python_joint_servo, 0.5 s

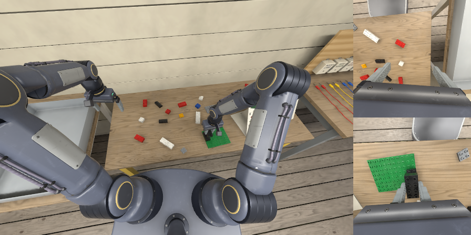R joints -2 50 -6 108 -38 26 20, 434 -194 86, -1 0 -100, -22 97 0, 30. L joints 1 18 -14 98 -17 60 -7, 437 344 308, 0 0 -100, 0 100 0, 110. Torso joints 574. Base. Camera 44 2 835, 55 1 -83, 2 -100 0
right.servo_j([-0.027, 0.875, -0.098, 1.891, -0.660, 0.454, 0.347])
right.gripper.move(0.030)
left.servo_j([0.018, 0.316, -0.251, 1.711, -0.301, 1.053, -0.114])
left.gripper.move(0.110)
torso.move(0.574)
base.move(0.000, 0.000, 0.000)

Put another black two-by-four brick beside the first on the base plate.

right.servo_j([0.160, 0.967, -0.089, 1.768, -0.694, 0.426, 0.155])
right.gripper.move(0.000)
left.servo_j([0.018, 0.316, -0.252, 1.712, -0.302, 1.053, -0.113])
